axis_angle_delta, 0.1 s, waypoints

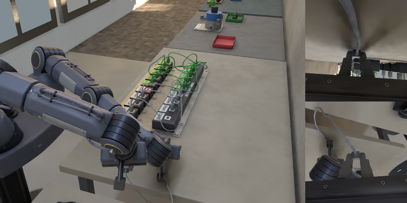R 574 -201 165, -19 46 -87, -93 -37 0, 15. L 615 86 17, -7 81 -58, -100 -9 0, 15. Base. Camera 854 -794 754, -28 82 -50, 95 32 0

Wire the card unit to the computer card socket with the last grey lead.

right position: 0.0 0.0 0.0; rotation: -0.15 0.02 0.99 0.5; gripper: 0.0
left position: 0.0 0.0 0.0; rotation: -0.45 -0.09 -0.89 0.1; gripper: 0.0
base: 0.0 0.0 0.0
